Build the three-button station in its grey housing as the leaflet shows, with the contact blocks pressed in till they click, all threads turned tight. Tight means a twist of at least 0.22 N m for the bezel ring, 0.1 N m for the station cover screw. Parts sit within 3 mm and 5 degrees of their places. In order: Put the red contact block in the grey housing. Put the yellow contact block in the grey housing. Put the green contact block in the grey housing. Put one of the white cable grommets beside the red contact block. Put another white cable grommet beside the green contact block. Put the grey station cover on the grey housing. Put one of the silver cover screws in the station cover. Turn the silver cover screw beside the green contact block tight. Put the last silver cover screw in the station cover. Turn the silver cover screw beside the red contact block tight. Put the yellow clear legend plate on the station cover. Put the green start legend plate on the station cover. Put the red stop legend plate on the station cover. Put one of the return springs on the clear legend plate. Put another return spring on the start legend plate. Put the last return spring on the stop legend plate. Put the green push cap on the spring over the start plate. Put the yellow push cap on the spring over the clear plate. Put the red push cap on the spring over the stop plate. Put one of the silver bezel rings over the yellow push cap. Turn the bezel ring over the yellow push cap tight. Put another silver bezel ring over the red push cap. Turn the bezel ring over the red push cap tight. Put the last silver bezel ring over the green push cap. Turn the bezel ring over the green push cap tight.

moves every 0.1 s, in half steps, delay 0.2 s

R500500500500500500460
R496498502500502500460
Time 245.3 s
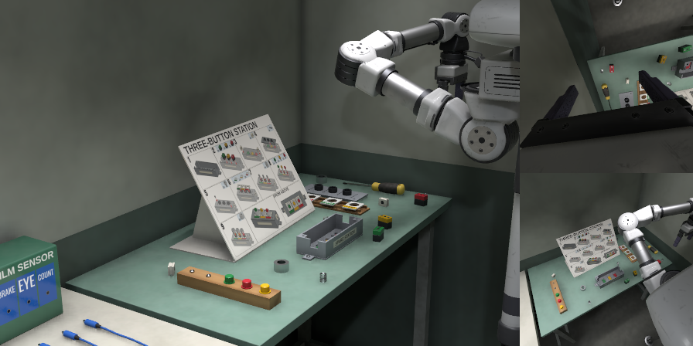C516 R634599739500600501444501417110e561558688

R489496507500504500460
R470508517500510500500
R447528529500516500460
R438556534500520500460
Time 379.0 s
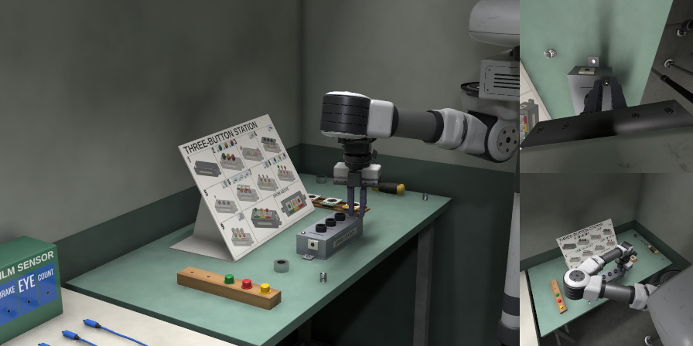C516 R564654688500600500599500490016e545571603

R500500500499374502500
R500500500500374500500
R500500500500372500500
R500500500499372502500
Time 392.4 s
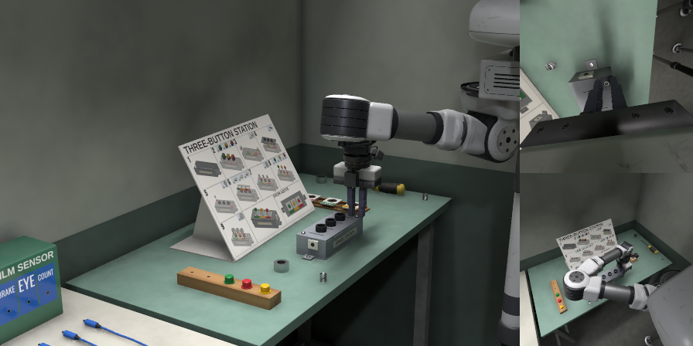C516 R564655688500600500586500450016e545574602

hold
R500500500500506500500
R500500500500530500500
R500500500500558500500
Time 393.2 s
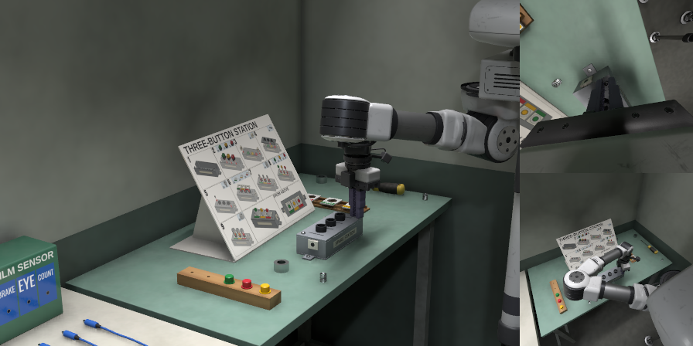C516 R564655688500600500537500407009e545574603

R500500500501602498500
R500500500500580500510
R500500500500546500506
R500500500500518500500
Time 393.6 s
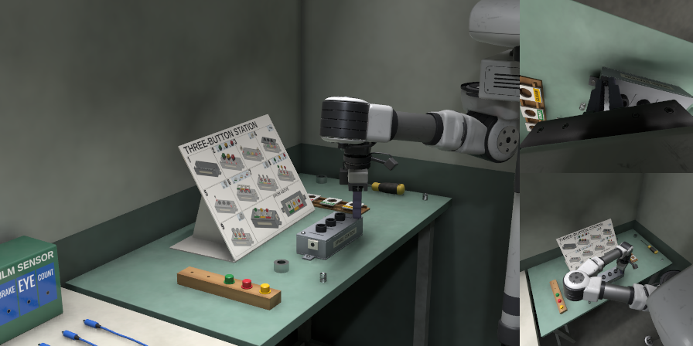C516 R564655688500600500478500403009e545574602

hold
hold
hold
hold
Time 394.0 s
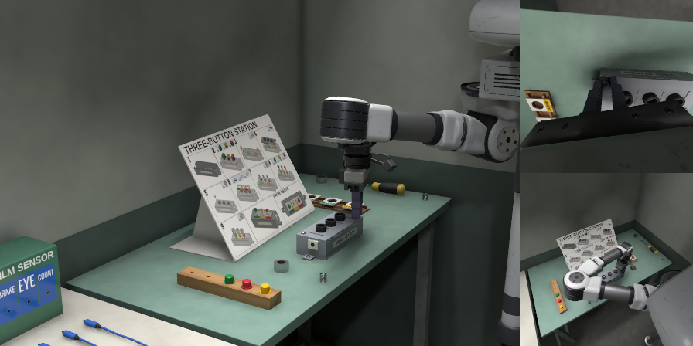C516 R564655688500600500470500405015e545574602

hold
R500500500500472500500
R500500500500442500500
R500500500500410500500e501500498
R500500500499392502500
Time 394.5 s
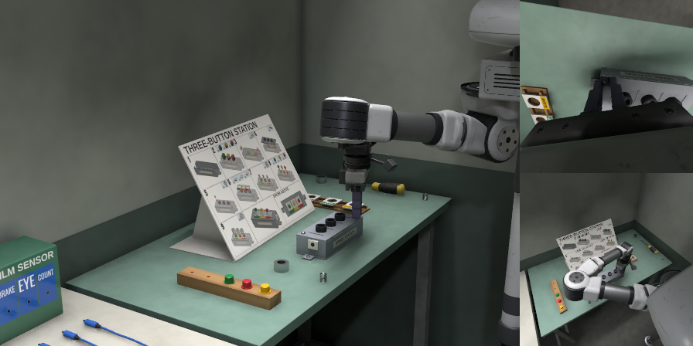C516 R564655688500600500488500401015e545574602

R500500500499382502500
R500500500499384502500
R500500500500400500500e500502497
R500500500500422500485
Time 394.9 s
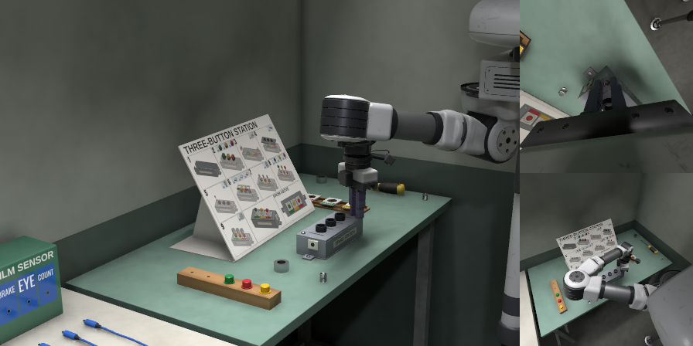C516 R564655688500600500562500421015e545573603

R500500500500454500500
hold
R500500500500496500500
R500500500500504500500
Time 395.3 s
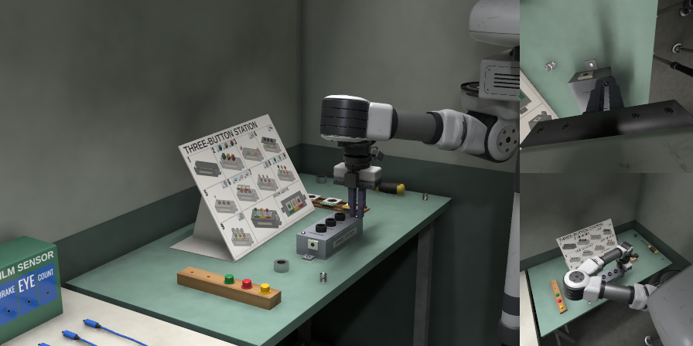C516 R564655688500600500586500449009e545574603

R500500500500528500500
R500500500500558500500
R500500500500588500500
R500500500501608498500
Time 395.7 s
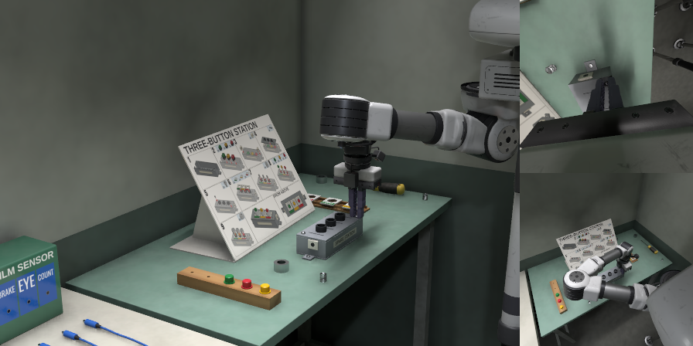C516 R564655688500600500575500434009e545574603

R500500500501616498500
R500500500501616498500
R500500500500602500500
R500500500500580500510
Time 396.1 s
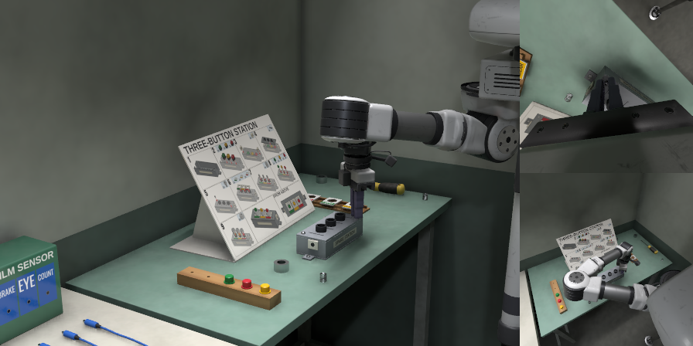C516 R564655688500600500508500400009e545574602

R500500500500548500506
hold
hold
hold
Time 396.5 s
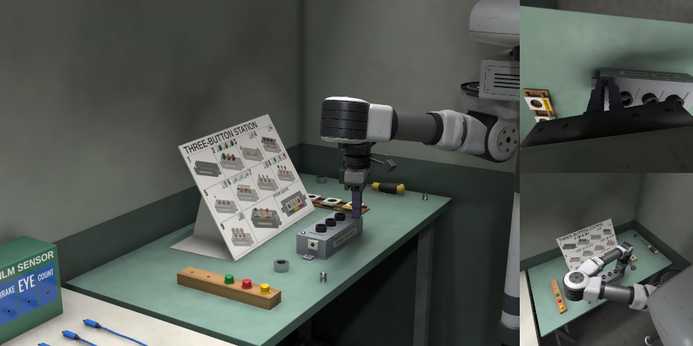C516 R564655688500600500470500405019e545574602

hold
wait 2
R499490502
R500476506500502500540
R502466520500504500540
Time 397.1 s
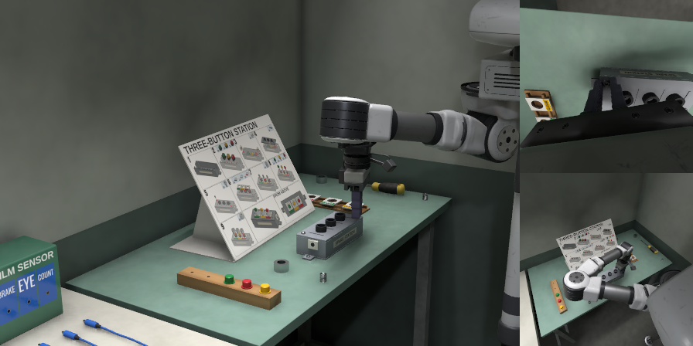C516 R563653688500600500470500405015e545574602

R504466542500508500540
R506478576500514500540
R510492606500518500540
R512500625500522500540
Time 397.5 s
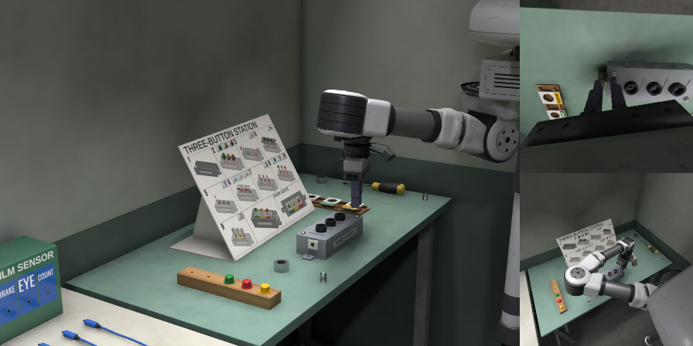C516 R564648696500600500465500406028e542572611

R512502631500524500532
R512506625500522500500
R511516614502520501500
R507536587502516501500
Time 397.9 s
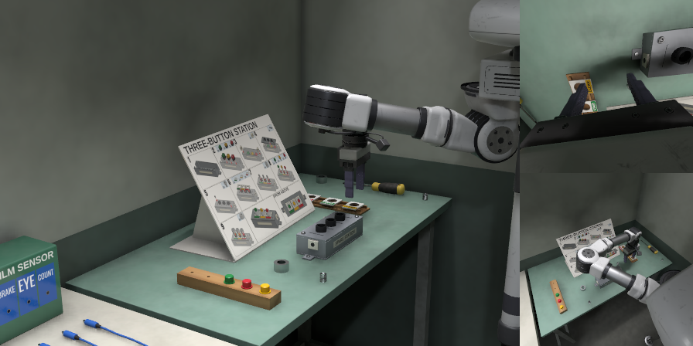C516 R567648722500600499451499413074e538574638

R505552556502510501500
R501550527
R499534510
hold
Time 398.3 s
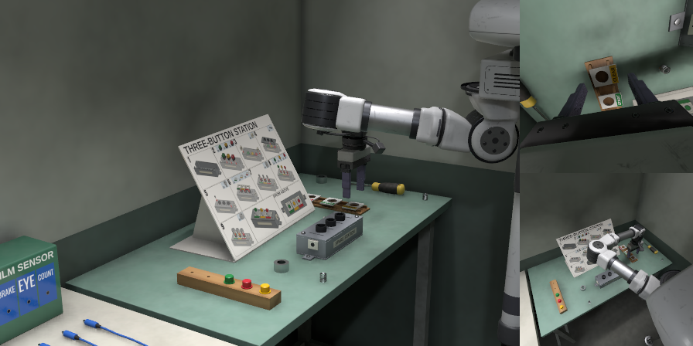C516 R568657735500600499444499417074e539580652

R500504500
hold
hold
hold
R500508500
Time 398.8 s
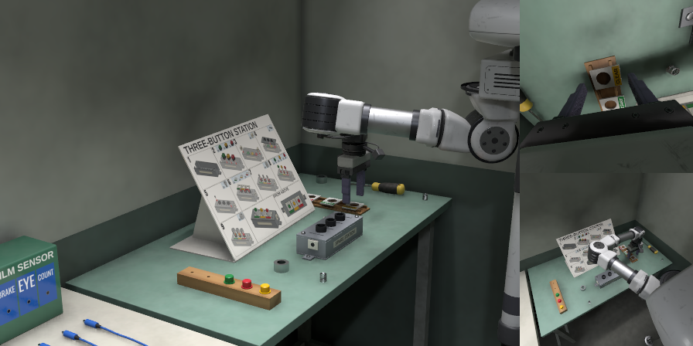C516 R568659736500600500444500417074e539581652

R500516500501502498500
R500522500
R498522499500500500500
R500516500
R502510501
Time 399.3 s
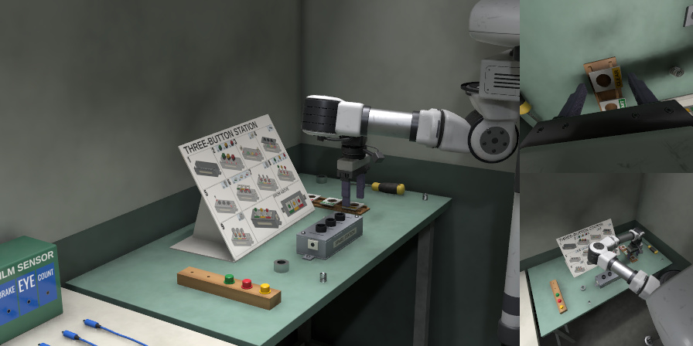C516 R568662735500600500443500418074e539583652

hold
hold
R500500500500500500477
hold
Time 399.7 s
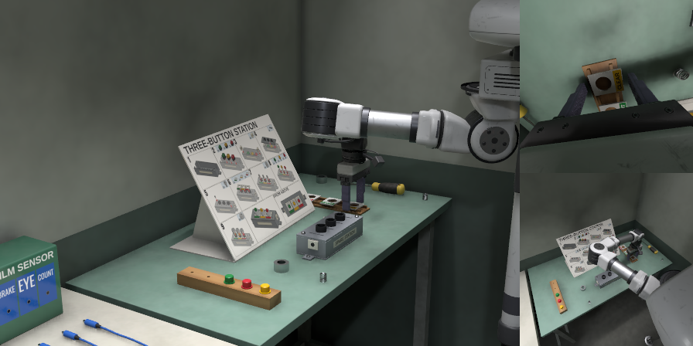C516 R568664736500600500444500417074e539584653

hold
hold
hold
hold
hold
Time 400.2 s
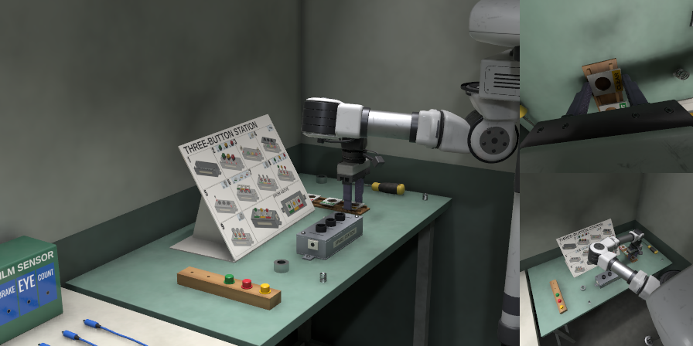C516 R568664736500600500444500417055e539584653

hold
R498488499
R498470496500498500500
R494440485500490500500
R489420467500476500500
R478428437500454500500
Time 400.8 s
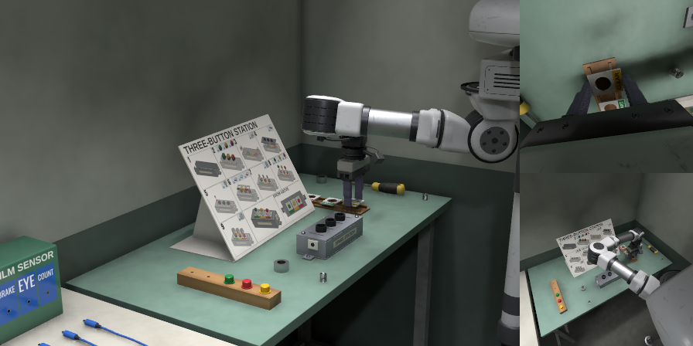C516 R568658734500600500446500416055e539580651

R468452408500434500500e498468397
R462478387498418499500
R459492379498412499500
R457498374498408499500
